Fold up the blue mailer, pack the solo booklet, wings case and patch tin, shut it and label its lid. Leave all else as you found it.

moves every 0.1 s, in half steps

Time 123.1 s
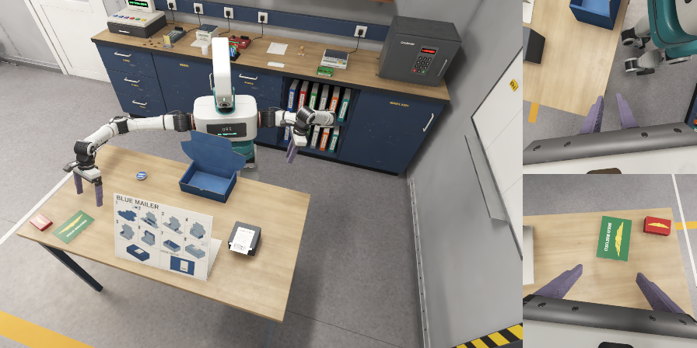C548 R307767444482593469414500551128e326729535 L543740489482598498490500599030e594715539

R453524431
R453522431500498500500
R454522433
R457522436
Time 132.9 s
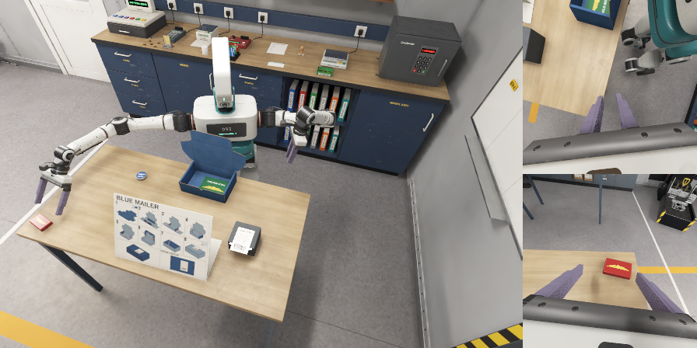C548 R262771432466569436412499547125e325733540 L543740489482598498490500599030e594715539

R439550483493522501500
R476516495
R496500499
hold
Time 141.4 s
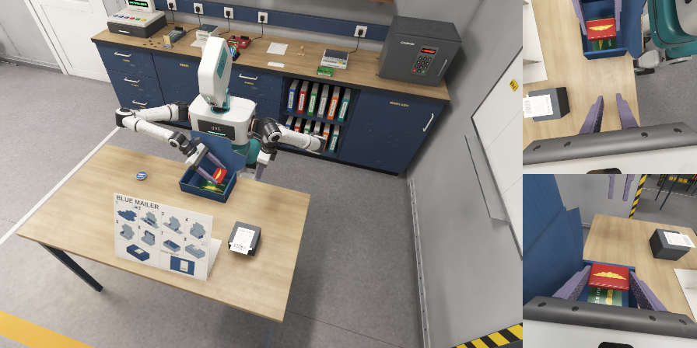C548 R459759478570567477469500405089e344709526 L507740464483598505528500596030e573715491

hold
R499534499
R499570499500498500500e500526489
R500584500e499530487
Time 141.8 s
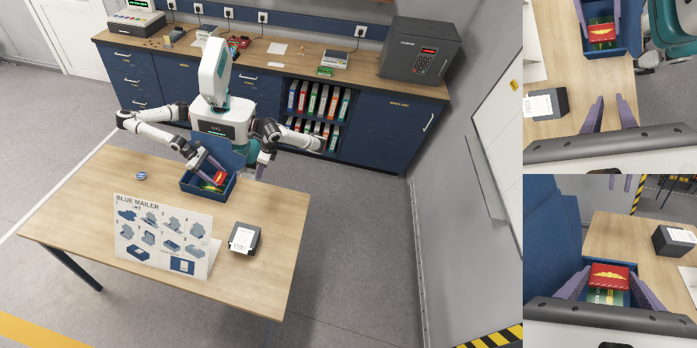C548 R459767478570567477469500405089e344712525 L507740464483598505528500596030e573715491

R500578500e502526487
R499560501500500500500e502522490
R499540501500500500511e502514493
R500520500e501504496
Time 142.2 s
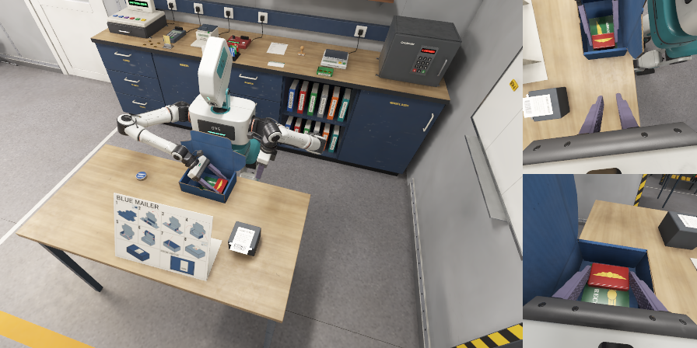C548 R459780478571567477470500405089e344717522 L507740464483598505528500596030e573715491

hold
hold
hold
hold
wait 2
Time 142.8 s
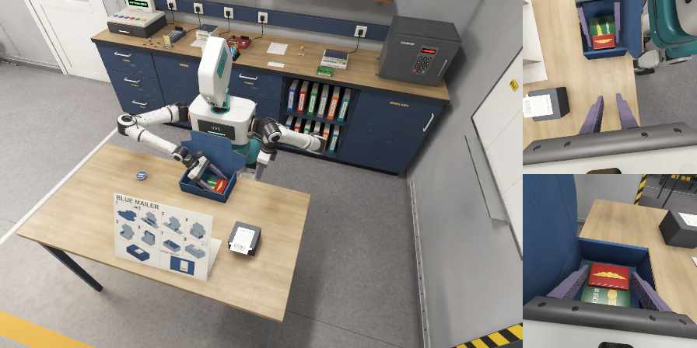C548 R459781478571567477470500405100e344717522 L507740464483598505528500596030e573715491

R500446500
R496396501500500500491
R480392505501500504500
R460418508503498509500
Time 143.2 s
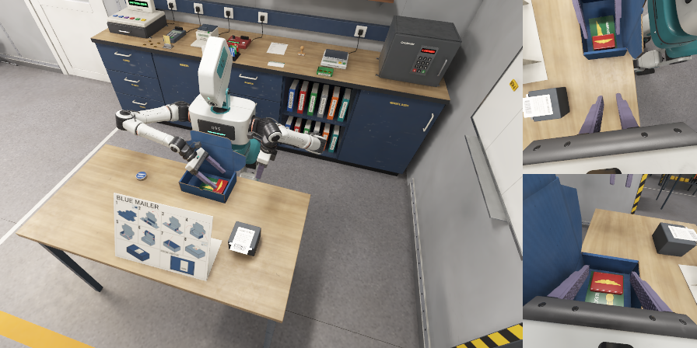C548 R457765478570568477469500405091e343711526 L507740464483598505528500596030e573715491

R425454511504496516500
R394486519507496521500e462494559
R378502523507496524500
R375506523507496527500
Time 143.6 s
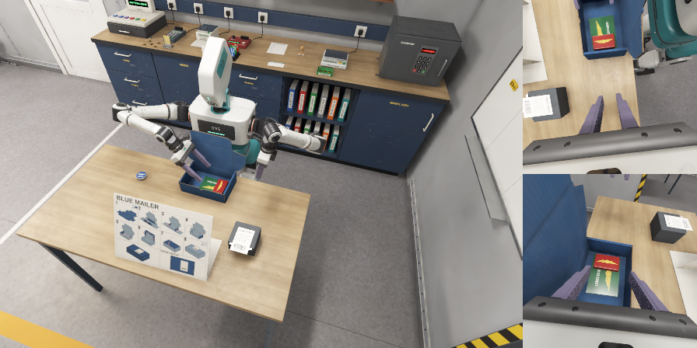C548 R437759482560578481472499404091e335710538 L507740464483598505528500596030e573715491

R375506523508496528500
R375506523508496528500
R374506522507496527500e481502549
R374508522507496527500e485498548
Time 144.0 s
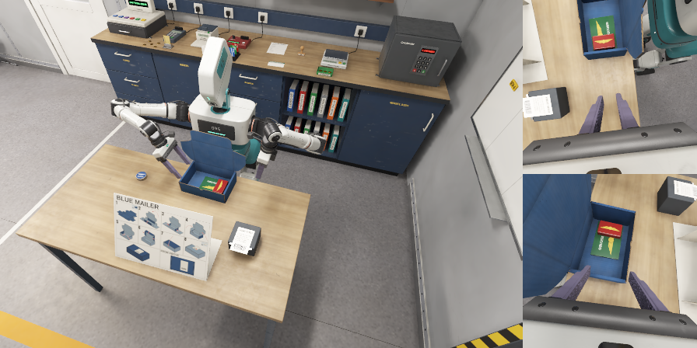C548 R413759486546587486475498403091e329711550 L507740464483598505528500596030e573715491

R377510522508496528500
R377514522508496528500
R377520522508498528500
R377528522508498528500
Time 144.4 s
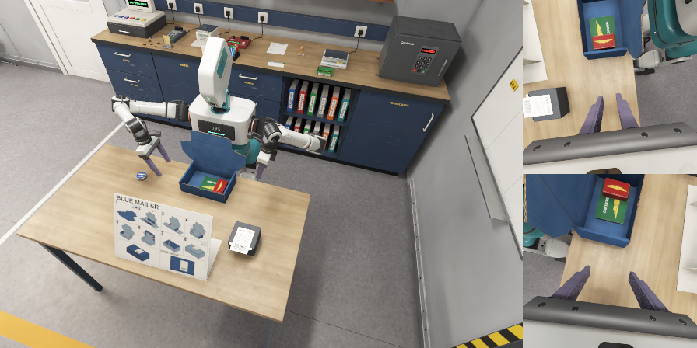C548 R383762492527596492478498402091e326714559 L507740464483598505528500596030e573715491

R378536521508496528500e492510530
R379542522508496528500
R379544522508496528500
R388546519507498527500
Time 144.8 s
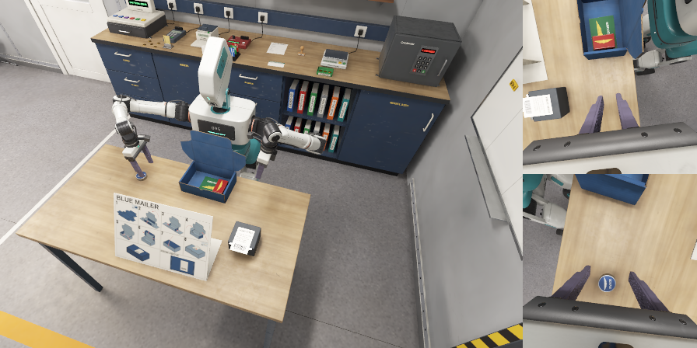C548 R361769496511599497481499402091e324717566 L507740464483598505528500596030e573715491

R429530513504498518500
R474512505
R497502500501500504500
R499502499
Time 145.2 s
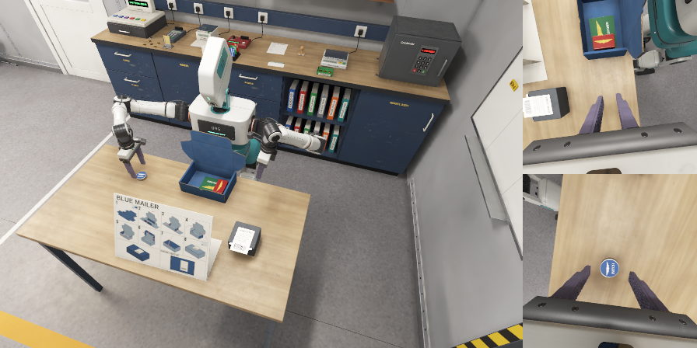C548 R349773498501600500482500402091e323719568 L507740464483598505528500596030e573715491

R499506499
R499530501
R499552504
R500558503
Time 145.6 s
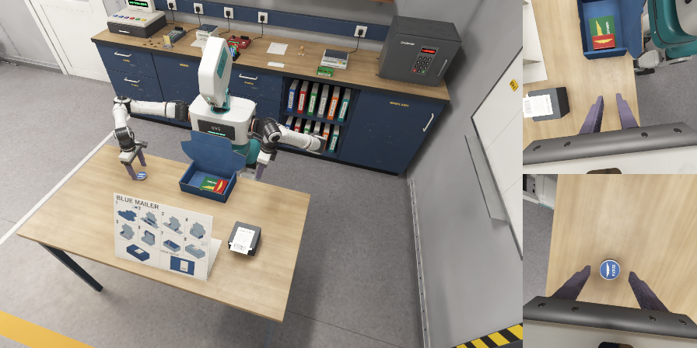C548 R349778499500600500482500402091e323721569 L507740464483598505528500596030e573715491

R501548501
R500526500
R500508500
hold
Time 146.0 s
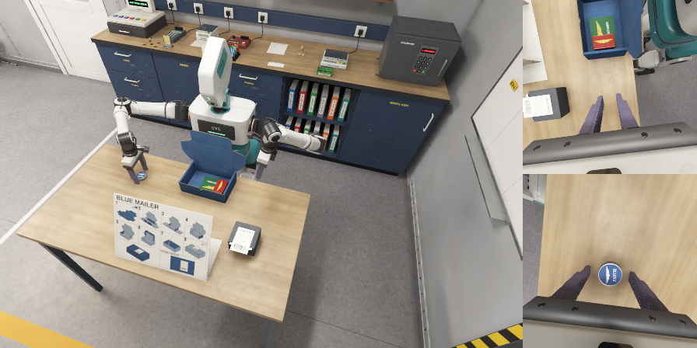C548 R349786499500600500482500402091e323723569 L507740464483598505528500596030e573715491

R500500500500500500460
R500500500500500500460
R500500500500500500460
hold
R500500500500500500468
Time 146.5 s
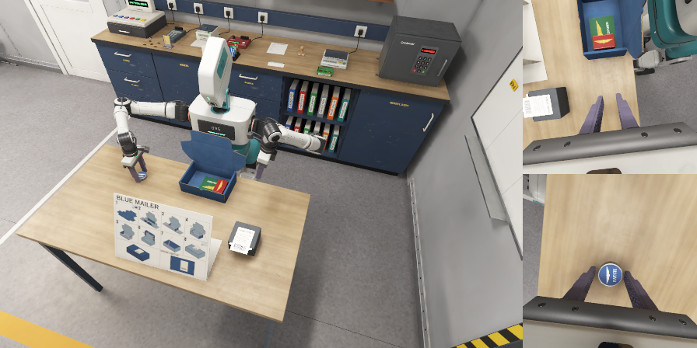C548 R349786499500600500482500402068e323723569 L507740464483598505528500596030e573715491

hold
hold
hold
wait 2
R538460494500502500500e506474477
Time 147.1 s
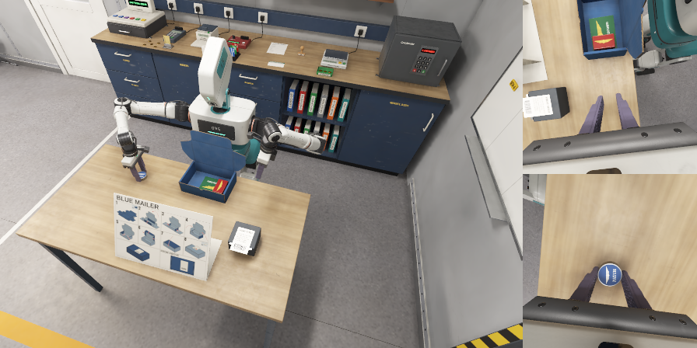C548 R349786499500600500482500402054e323723569 L507740464483598505528500596030e573715491

R578420486500504500500e512452455
R596406485500504500500e519444442
R598416486501504499500
R604430483501506499500
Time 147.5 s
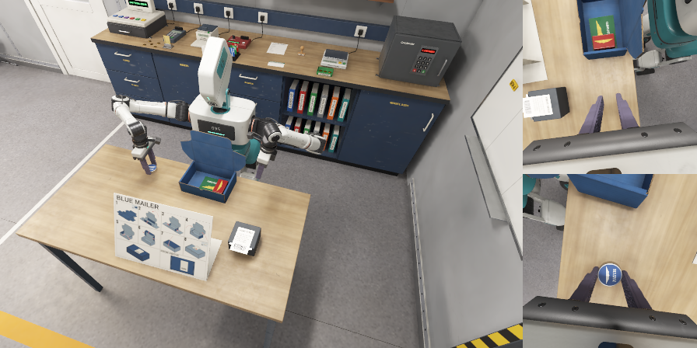C548 R370766495500600500479500402054e327712558 L507740464483598505528500596030e573715491

R609444481499506499500
R616464479499504499500e545448429
R622482479500504497500e555450425
R628496480500504497500e565458420
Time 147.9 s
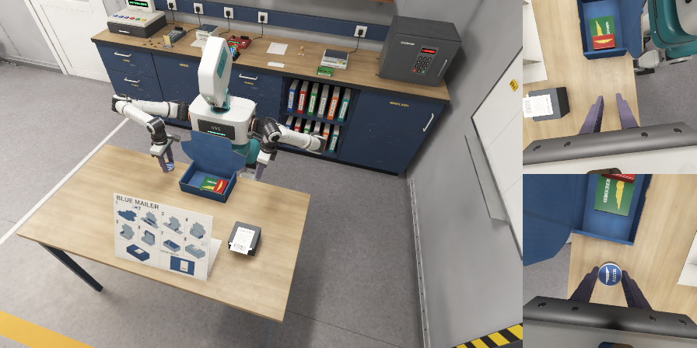C548 R396760491499600500475500403054e337700541 L507740464483598505528500596030e573715491

R632504478499504499500e575466419
R633506477499506499500e583470419
R633508477e593474424
R633508477500504497500e600480431
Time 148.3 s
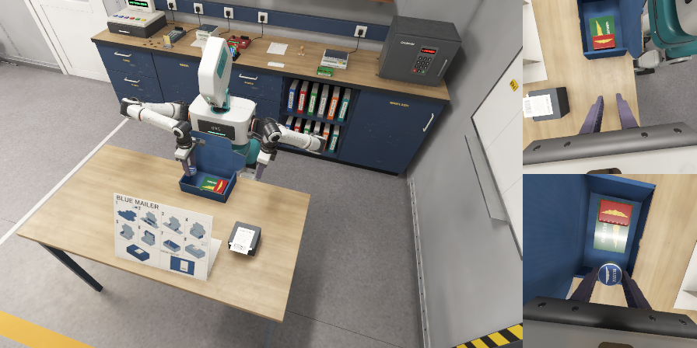C548 R421761487499600500472500404054e356693524 L507740464483598505528500596030e573715491

R623508478500504497500e597486442
R577504487e560494467
R528502495497502497500
hold
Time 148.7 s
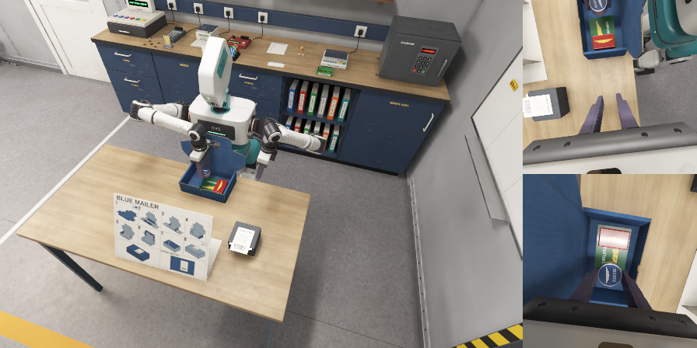C548 R438762485500600500469500405054e370691516 L507740464483598505528500596030e573715491

hold
hold
hold
R499534499
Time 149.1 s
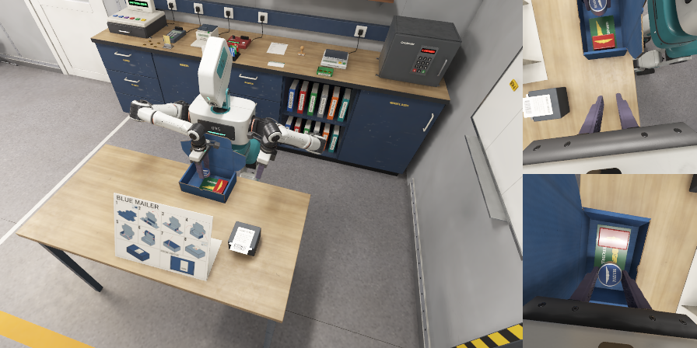C548 R438762485500600500469500405054e370691516 L507740464483598505528500596030e573715491

R500570500
R500586500
R500578500
R500560500
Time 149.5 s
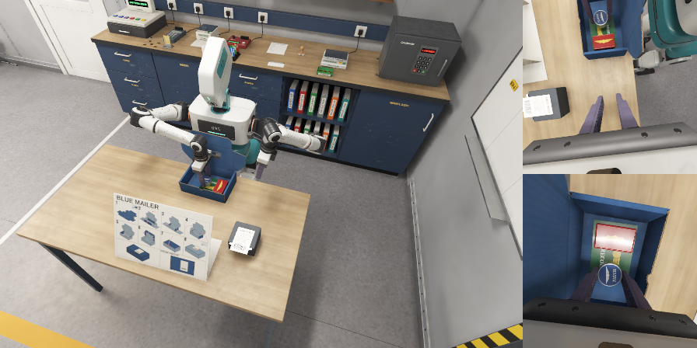C548 R438780485500600500469500405054e369698512 L507740464483598505528500596030e573715491

R500538500500500500512
R500518500
hold
hold
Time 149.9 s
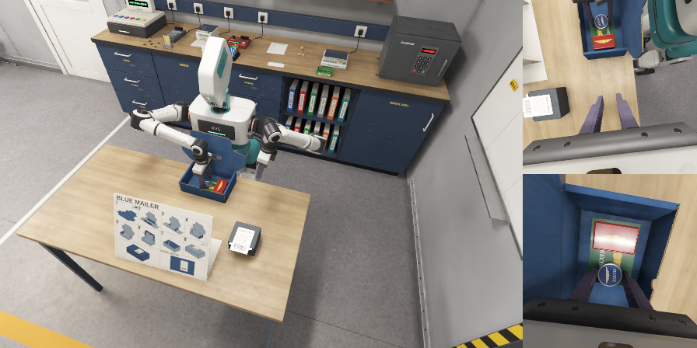C548 R438783485500600500469500405065e369700510 L507740464483598505528500596030e573715491

hold
hold
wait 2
R499452499 L470476532496502490506e476466487
R496404501500500500470 L438452563492502480500e448424478
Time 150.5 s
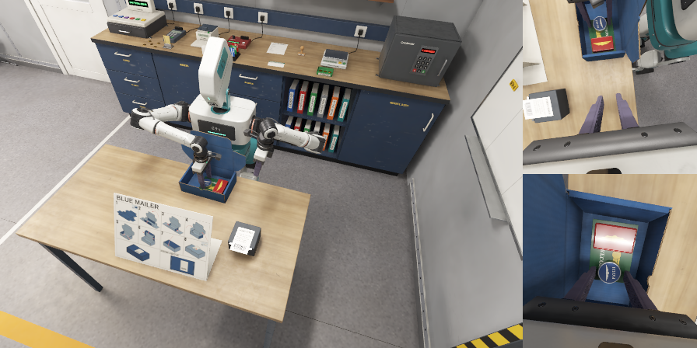C548 R438776484500600500469500405066e369699511 L502736468488599503529500596030e571713490

R480390508499500501500 L427448579489502474500e434404483
R463402514500500503500 L432460582491502476500e432394504
R446410519501500504500 L438480591493502479500e440390530
R433414526503500506500 L443496594495502483500e444406534
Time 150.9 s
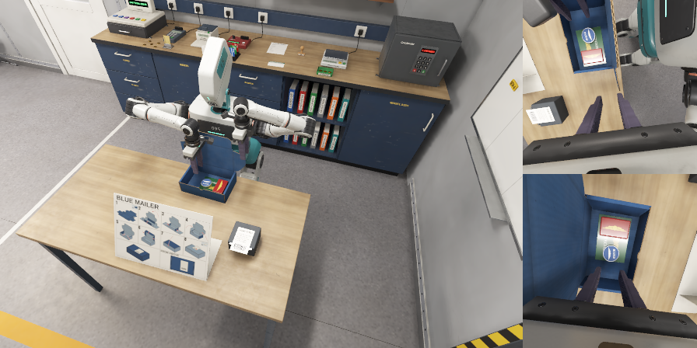C548 R429755488498600500469499405036e364690520 L488729487506600496530502595036e556690491

R426416527501500507500 L465502562497502491500
R426418527501500507500 L487502521
R430422529503500506500e468478553
R437426536503500506500
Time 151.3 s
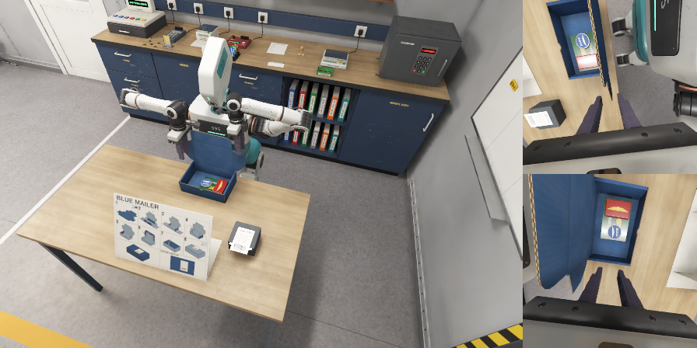C548 R413737494495600500470499405036e355686532 L485730492508600495531502595036e552683493

R455440552501500507500
R476458567
R501478588
R515492596e492482541
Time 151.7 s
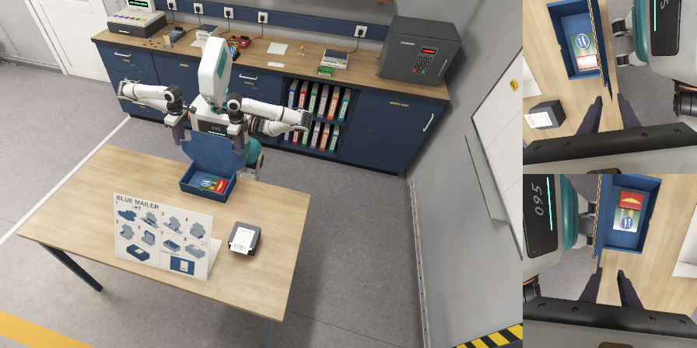C548 R410729510492600500470498405036e351682541 L485730492508600496531502595036e552683493

R514500564e500484528
R507502521501502501500e503494509
hold
hold
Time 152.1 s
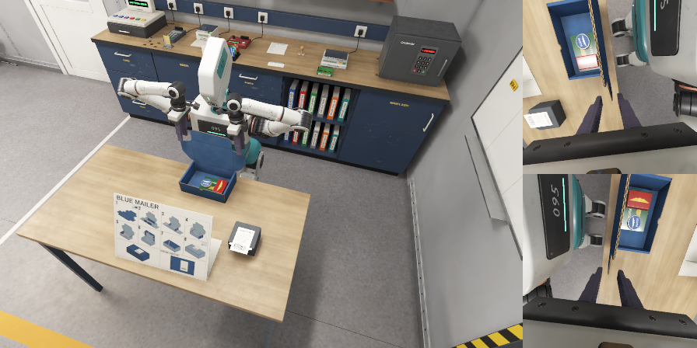C548 R411730516491600500469498405036e350680545 L485730492508600496531502595036e552684493

hold
hold
R500500500 L500500500
L500498500
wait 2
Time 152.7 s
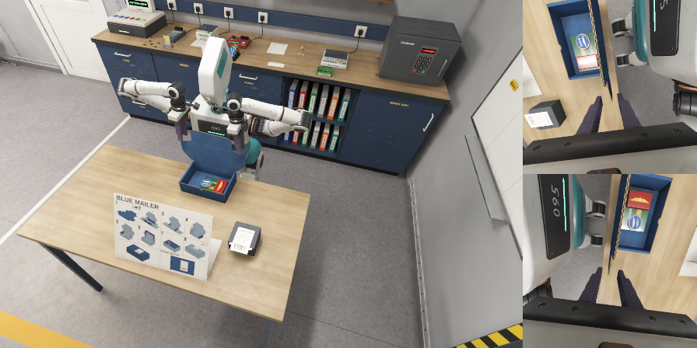C548 R411730516491600501469498405036e350680545 L485729492508600496531502595036e552683493

hold
R501538501 L501538499
R503570503500502500464 L500570497500502500464
R503552503 L500554497
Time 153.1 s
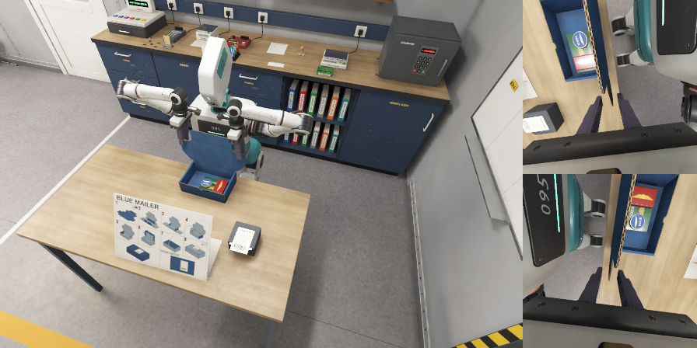C548 R411737516491600501469498405036e349683544 L485737492508600496531502595036e553686491

R501516501
hold
hold
hold
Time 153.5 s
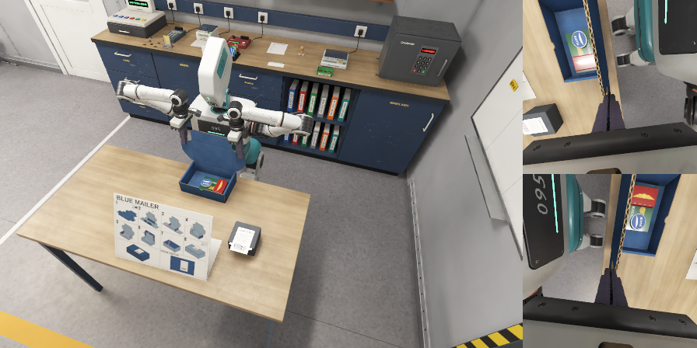C548 R412739516491600501468498405002e349683543 L485739492508600496532502595002e553687490

L499500499500502500500
R499500496500494500500 L499500496500506500500
R499500493503486500500 L497500494501514499500e499498499
R496500487503470500500 L495500489501530499500
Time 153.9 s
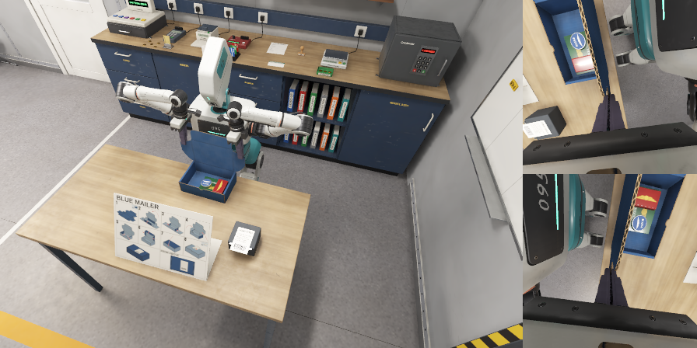C548 R411739515492600501476499403002e348684543 L485739491508600496539501592002e553687490

R496500482503456500500e499512484 L492500483501544499500
R499500476503444500500e499516479 L488500479504558499500
R500502472504434499500e499522470 L483502477504566499500
R503502469503428497500e501524469 L478502477506572500500
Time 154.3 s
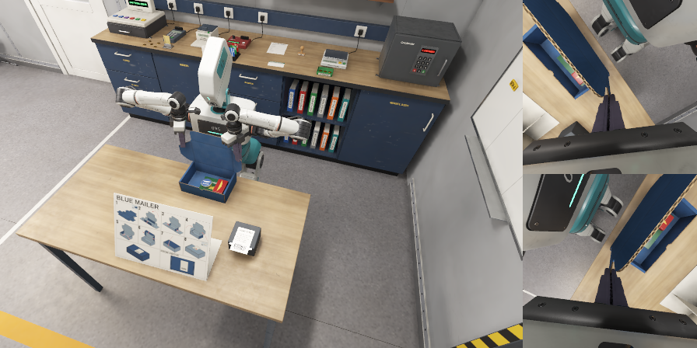C548 R411739511492600501513502401002e348688538 L482739487507600495570499571002e550690486

R506502469503426497500e503514477 L475502480504574501500
R510502470503426497500e506508483 L473502484504574501500
R515502472501426496500e507512479 L473502487506574503500e483508486
R516504473504428493500e506512480 L472504488507572502500e483502491
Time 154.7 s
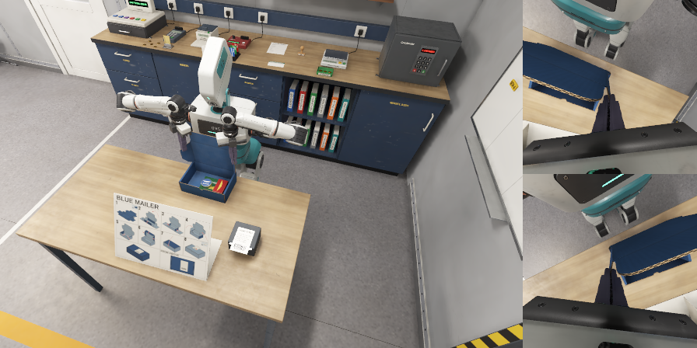C548 R413740504495600499563503423002e349691533 L477740483504600496597497523002e546693481

R517504475506430492500e507508485 L470504490510570502500e479508484
R517506475507436490500e507516479 L472506491511564503500e476514481
R516508476510444490500e508526470 L475508491514556503500e479506487
R510512476516456488500e508526470 L478510488521544502500e475506485
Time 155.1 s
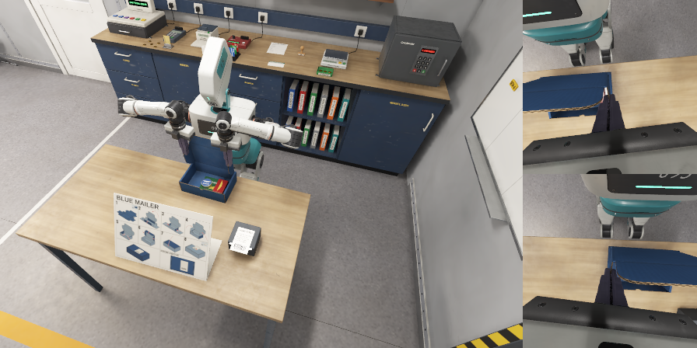C548 R416741498501600506594501465002e351694528 L470741480502600506596499472002e541695478

R505516473521470485500e507518476 L480516483528532498500e468516478
R496526467533482482500e512522472 L482524473537518492500e454516475
R491532462541492482500e519526465 L484532466544506488500e442512478
R488538464544502485500e526528461 L488538464546498484500e437508481
